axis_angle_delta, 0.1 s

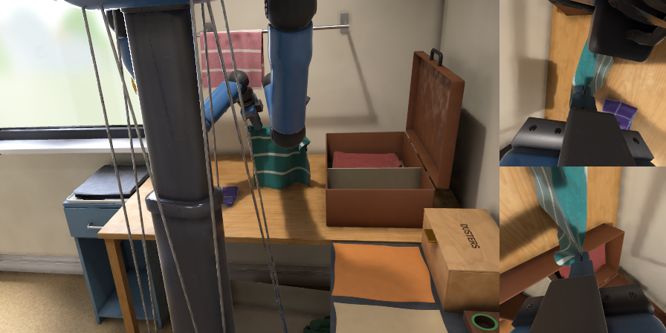R 597 -60 1020, 50 -15 -85, 86 18 47, 2. L 569 75 1030, 49 -9 -87, -86 -18 -47, 3. Base. Camera -895 -507 1516, 85 37 -38, 37 -93 -8

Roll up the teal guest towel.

right position: 0.0 0.0 0.1; rotation: -0.37 -0.88 0.31 0.1; gripper: 0.5
left position: -0.1 0.0 0.0; gripper: 0.5
base: 0.0 0.0 0.0
